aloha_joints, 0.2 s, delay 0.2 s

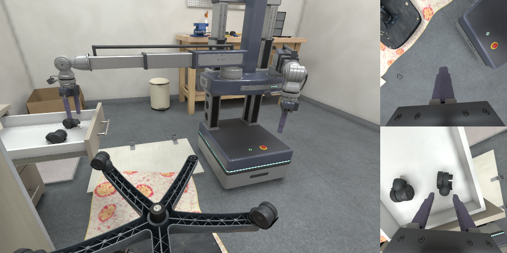R joints 86 226 217 -1 -86 -148, 107 -1027 571, -2 -6 -100, -88 47 -1, 48. L joints -35 67 80 0 -90 91, 500 -142 572, 0 0 -100, -83 56 0, 0. Torso joints 321. Camera 1096 -730 956, -85 26 -45, 28 96 2
[-0.606, 0.067, 0.080, -0.002, -1.571, 1.583, 0.00, 1.498, 0.226, 0.217, -0.022, -1.509, -2.575, 0.60, 0.321]

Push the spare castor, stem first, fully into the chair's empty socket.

[-0.606, 0.067, 0.080, -0.002, -1.571, 1.583, 0.00, 1.412, 0.230, 0.222, -0.053, -1.402, -2.644, 1.00, 0.321]
